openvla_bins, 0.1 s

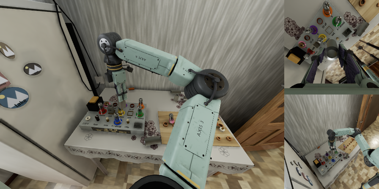R -115 4 502, 1 79 62, 61 49 -63, 41. Base. Head 20 38. Camera 566, 0 -79 -62

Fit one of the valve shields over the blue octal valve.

118 135 126 129 119 120 65 128 128 128 128 128
